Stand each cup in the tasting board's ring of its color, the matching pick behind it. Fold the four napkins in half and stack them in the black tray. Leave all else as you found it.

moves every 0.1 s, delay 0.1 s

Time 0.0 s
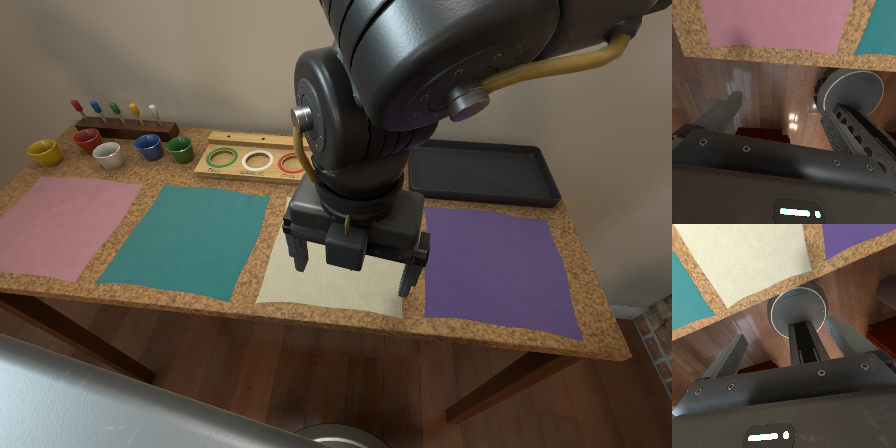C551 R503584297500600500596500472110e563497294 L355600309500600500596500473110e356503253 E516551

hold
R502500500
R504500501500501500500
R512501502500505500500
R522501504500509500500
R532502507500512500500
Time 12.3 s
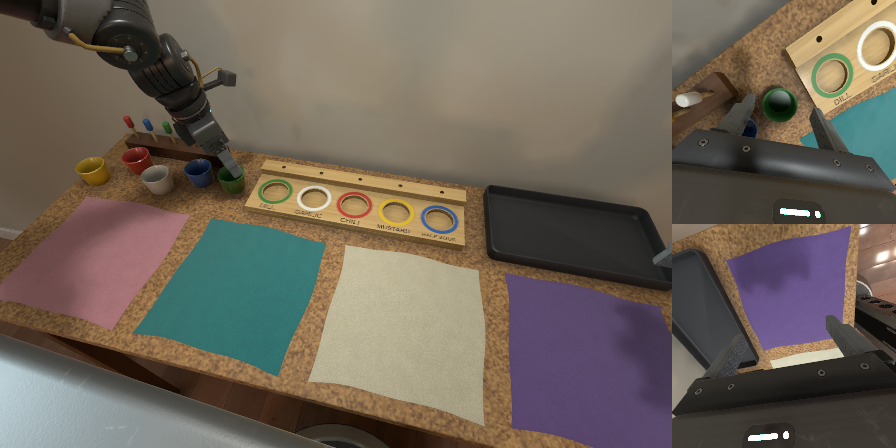C551 R601592291500600500473500404110e641509247 L444612381522597514552500415077e397510328 E516551

hold
L500501500
L500503500
L500508500
L499513500
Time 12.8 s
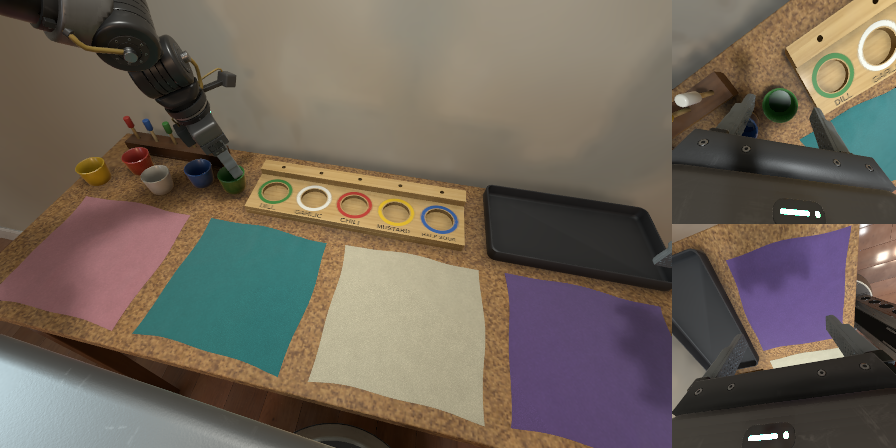C551 R601592291500600500473500404110e641509247 L444612381522597514552500415077e397511328 E516551

L499519500
L499522499
L499520500
L500517500
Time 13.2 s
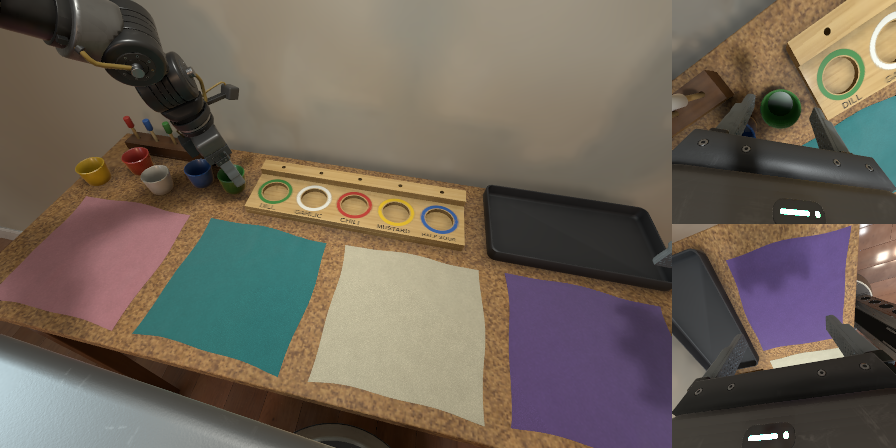C551 R601592291500600500473500404110e641509246 L444619381522597514552500415077e397515330 E516551

L500511500
L500505499
hold
L500501499
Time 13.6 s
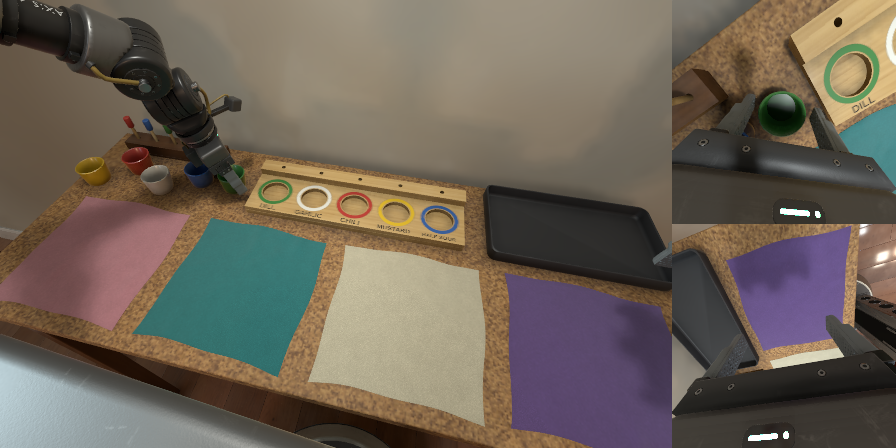C551 R601592291500600500473500404110e641509246 L444624381522597514552500415077e397518332 E516551

hold
L500500500
hold
hold
L500500500500500500496
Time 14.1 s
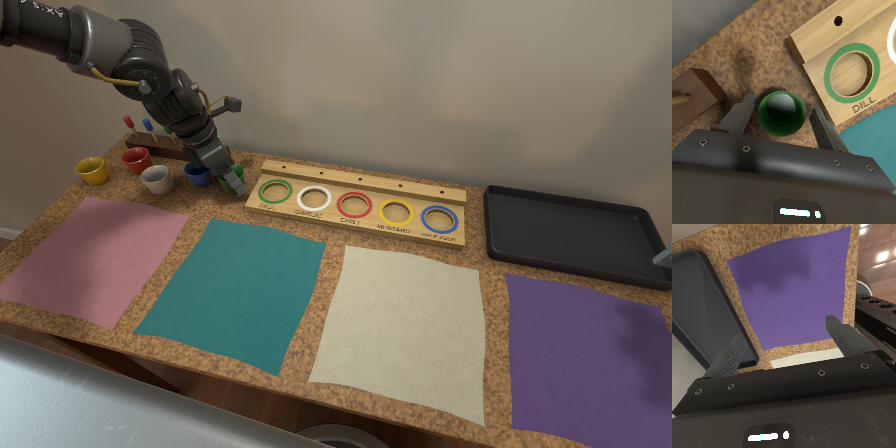C551 R601592291500600500473500404110e641509246 L444624381522597514552500415077e397518332 E516551

hold
L500500500500500500496
hold
L500500500500500500496
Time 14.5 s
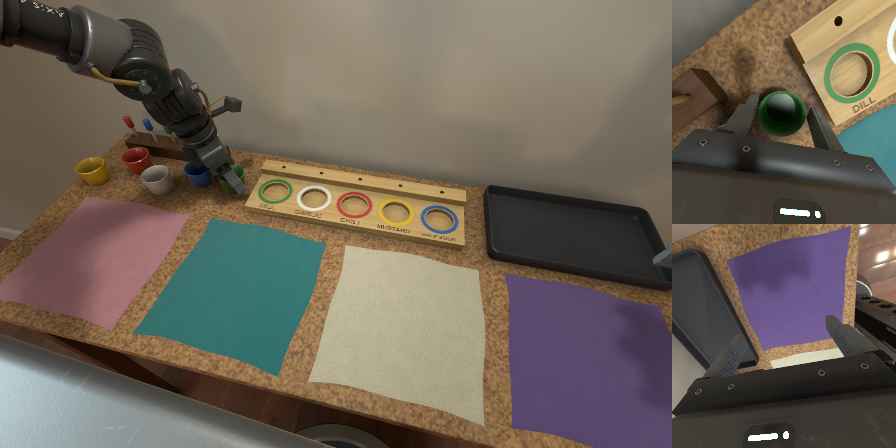C551 R601592291500600500473500404110e641509246 L444624381522597514552500415069e397518332 E516551

hold
L500500500500500500496
hold
L500500499500500500496
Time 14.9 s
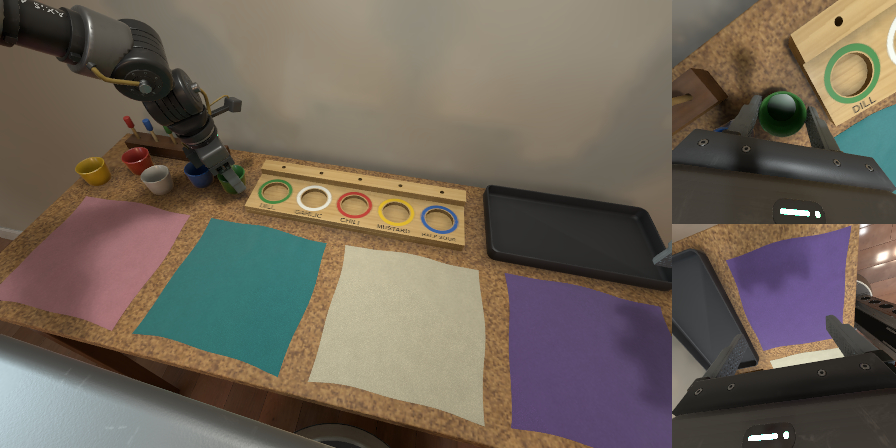C551 R601592291500600500473500404110e641509246 L444624381522597514552500415061e397518332 E516551

hold
L500500500500500500496
hold
L500499500500500500496
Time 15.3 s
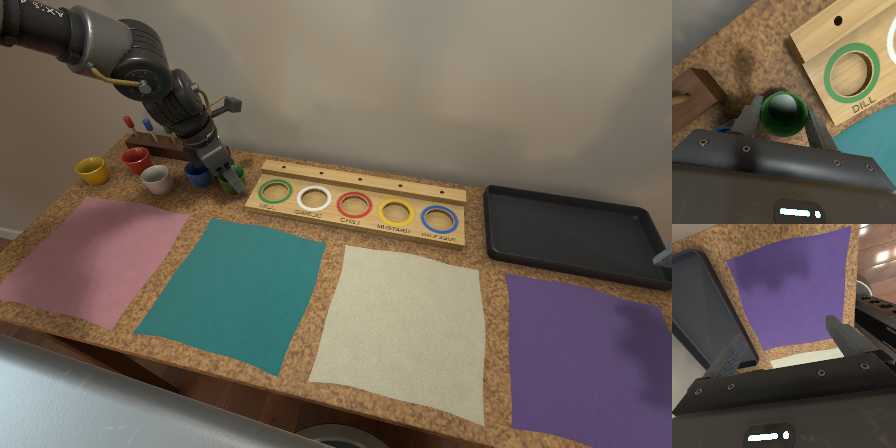C551 R601592291500600500473500404110e641509247 L444625381522597514552500415056e397518332 E516551

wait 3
L500496500
L500491500
L500482500
L500474500
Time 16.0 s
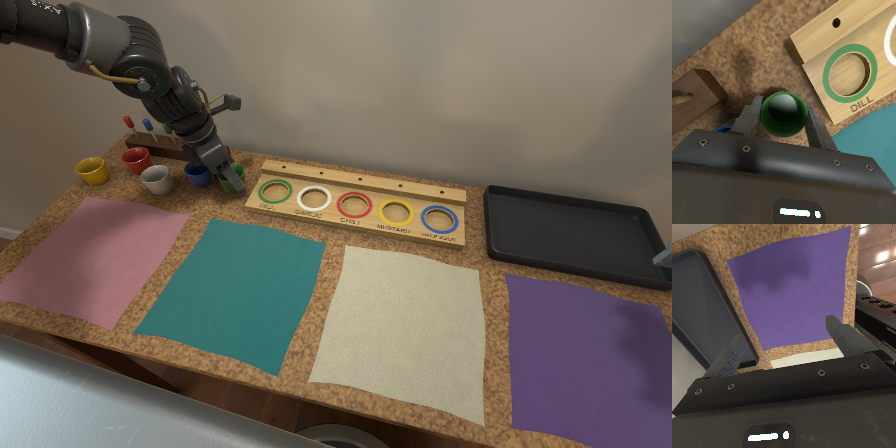C551 R601592291500600500473500404110e641509246 L444623381522597514552500415056e397517332 E516551

L503471499
L508474497
L517483494
L525492492
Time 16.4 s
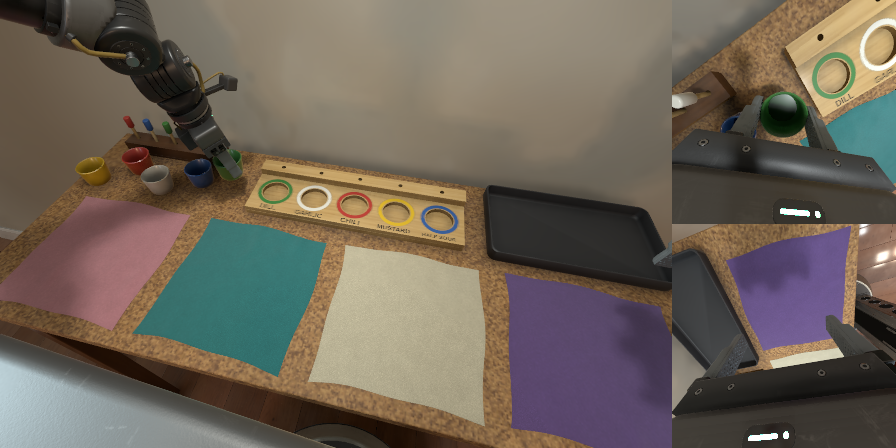C551 R601592291500600500473500404110e641509247 L445613381522596514552500415056e397511328 E516551

L529498491e513501507
L531500490e512504508
L531500490e515502508
L530500490e518500507
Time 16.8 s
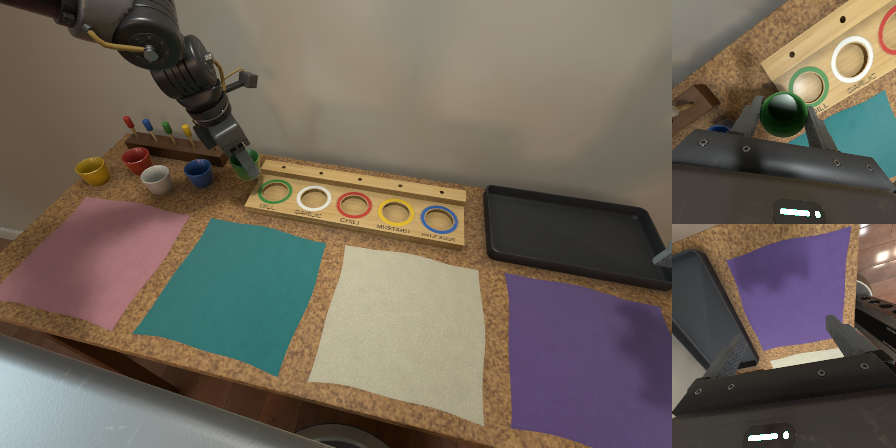C551 R601592291500600500473500404110e641509246 L456611377522597514552500415056e402510330 E516551

L526502492e513504507
L520507493e507511508
L511512496e503514508
L503515499
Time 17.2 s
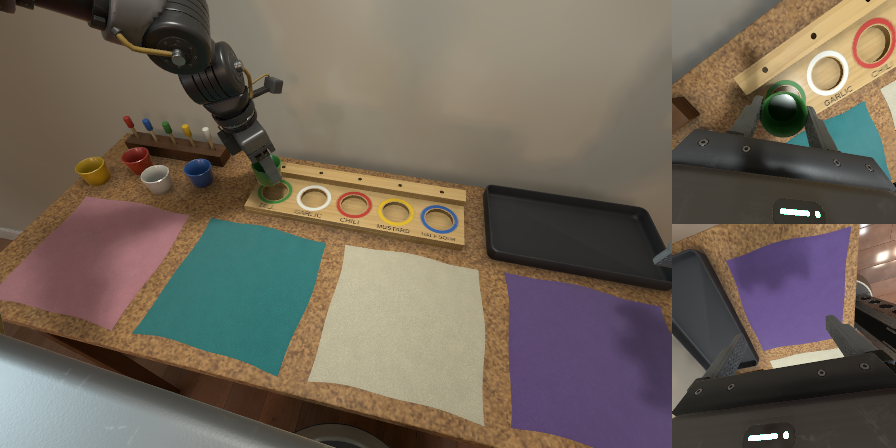C551 R601592291500600500473500404110e640508247 L466612374522597514552500415056e407511333 E516551

L500513500
L500508499
L500503499
hold
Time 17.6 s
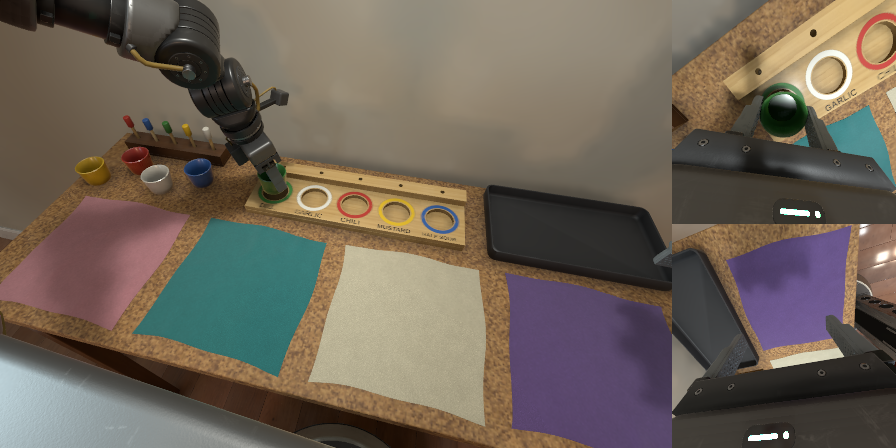C551 R601592291500600500473500404110e641508246 L468616373522597514552500415056e408515335 E516551

hold
hold
L500501500
L500502500
L500504500
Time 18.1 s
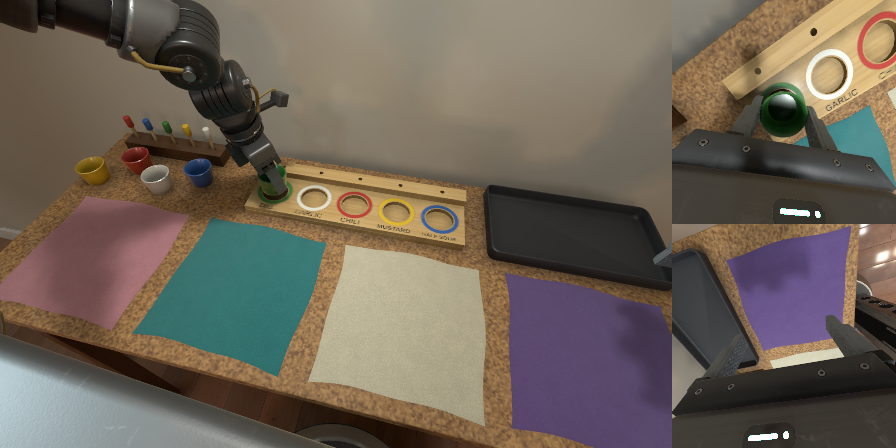C551 R601592291500600500473500404110e641508246 L467617373522597514552500415056e408515335 E516551

L500507500
L500509500
L500508500
L500505500
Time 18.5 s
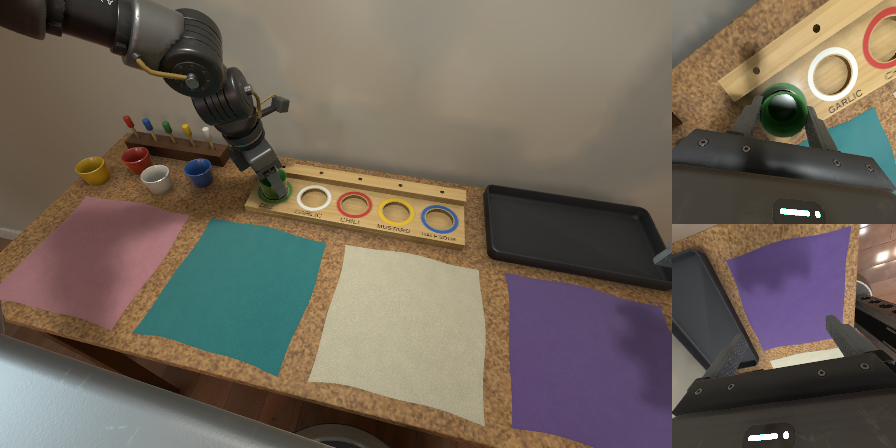C551 R601592291500600500473500404110e641508246 L467620373522597514552500415056e408517336 E516551

L500503500
hold
hold
hold
L500500500500500500511
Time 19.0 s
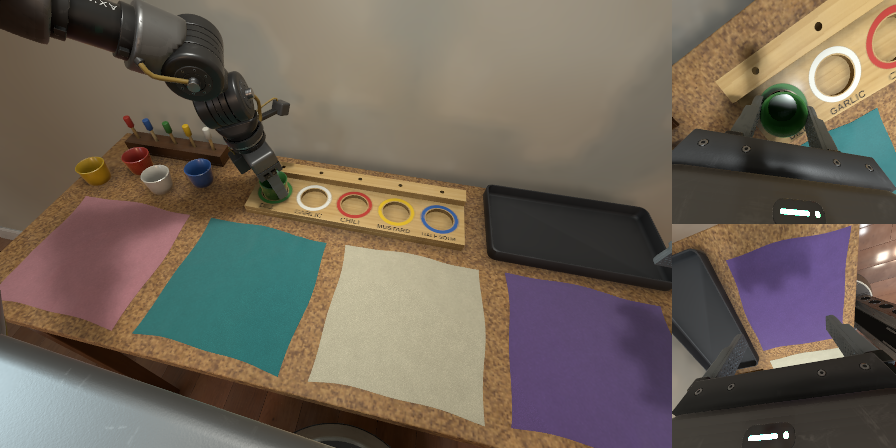C551 R601592291500600500473500404110e641508246 L467621373522597514552500415056e408518337 E516551

hold
hold
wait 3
R500498500 L500498500
R500492500e500491500 L500492500e500492500
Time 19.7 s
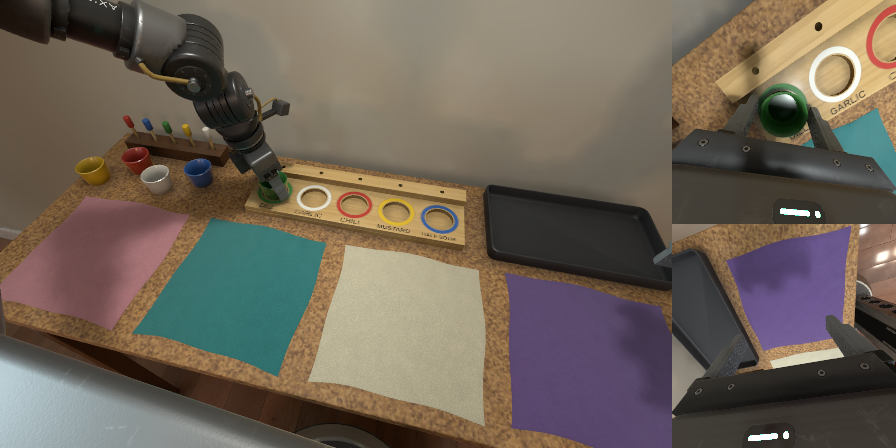C551 R601592291500600500473500404110e641508246 L467621373522597514552500415067e409518337 E516551

R500483500e500483500 L500483500e500483500
R500475500e500477500 L500475499e500476500
R500472499e500475499 L499472499e500474499
R500473500e500475499 L500473500e500475499
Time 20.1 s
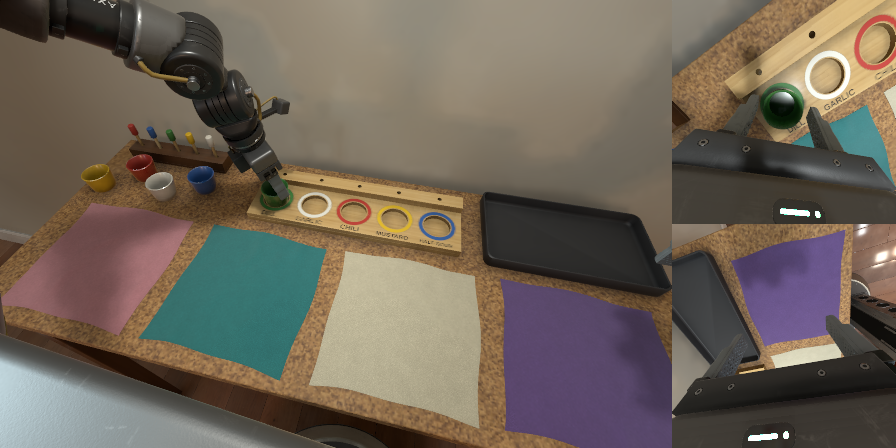C551 R601591291500600500473500404110e641508246 L467621373522597514552500415067e408517337 E516551

R500476500e500477500 L500476500e500477500
R500477500e500477500 L500477500e500477500
R500480500e500478501 L500480500e501478501
R500486500e501482502 L500486500e501484502
